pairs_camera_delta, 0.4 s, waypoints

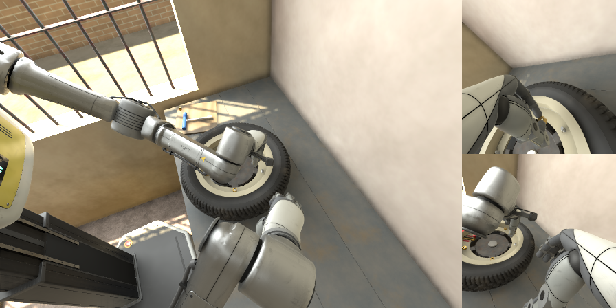R 78 153 516, -16 41 90, 59 -69 41, 80, tips 11 2 134, 25 99 135, 7 99 135, -11 100 131. L 92 13 765, 11 57 81, -39 78 -49, 0, tips 18 -39 122, 19 -62 124, 7 -48 70, -11 -45 62. Base. Camera 768, -12 -59 -80

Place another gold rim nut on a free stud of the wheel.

R: position x=+0 y=+0 z=+0 grip=-1 thumb thumb_x=+0 thumb_y=+1 thumb_z=+0 index index_x=+0 index_y=+0 index_z=+0 middle middle_x=+0 middle_y=+0 middle_z=+0 ring ring_x=+0 ring_y=+0 ring_z=+0 | L: position x=+16 y=+33 z=+26 rotation rx=-1.0 ry=-0.4 rz=-1.2 thumb thumb_x=+1 thumb_y=-5 thumb_z=-2 index index_x=+0 index_y=+4 index_z=-2 middle middle_x=+0 middle_y=+0 middle_z=+0 ring ring_x=+0 ring_y=+0 ring_z=+0 | base forward=+0 left=+0 turn_left=+0.0
